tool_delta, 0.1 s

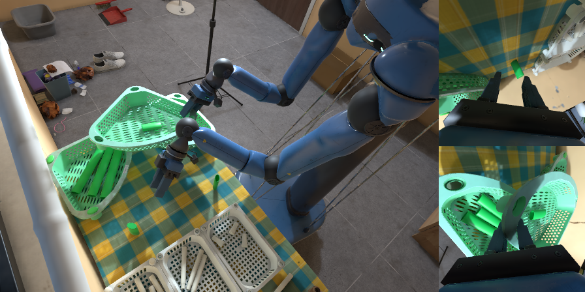R -31 777 699, -55 76 -35, -61 -65 -46, 25. L -104 810 387, -38 69 -61, 40 -47 -78, 46. Base. Camera 922, 10 81 58, 99 -13 0

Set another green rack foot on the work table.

R500500500499500500475 L487496528486500459500
